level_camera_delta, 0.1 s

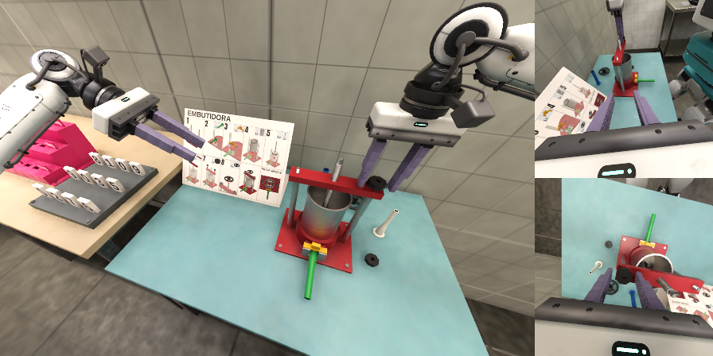R 247 281 286, 0 100 0, -97 0 25, 54. L -170 234 351, 81 57 -9, -11 0 -99, 45. Base. Camera 561, 0 68 73, 100 0 0

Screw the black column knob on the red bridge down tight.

R500500500500500500460 L500500500 B500500500
